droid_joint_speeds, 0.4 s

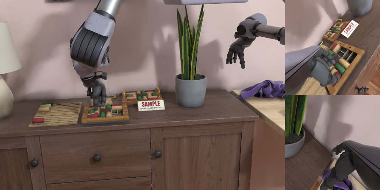R joints -37 28 137 9 -61 23, 301 -328 185, 0 1 -100, 100 0 0, 96, tips 15 -12 123, 26 105 124, 5 106 125, -16 106 122, -40 102 103. L joints -38 31 120 34 -46 -20, 265 340 73, -3 5 -100, -86 50 5, 36, tips 15 -21 124, 23 -72 125, 5 -72 125, -11 -40 66, -27 -37 59. Torso joints 599. Base. Camera -1003 505 499, 92 -26 -29, -28 -96 -3

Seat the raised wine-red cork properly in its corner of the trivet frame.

[0.00, 0.00, 0.00, 0.00, 0.00, 0.00, 0.00, 0.000, 0.000, 0.000, 0.000, 0.000, 0.000, 0.000, 0.000, 0.000, 0.000, 0.000, 0.000, 0.000, 0.000, 0.000, -0.07, -0.18, -0.06, -0.58, 0.20, 0.83, 0.63, 0.000, 0.000, 0.000, 0.000, 0.000, 0.000, 0.000, 0.000, 0.000, 0.000, 0.000, 0.000, 0.000, 0.000, 0.000, 0.000, 0.000, 0.000, 0.000]
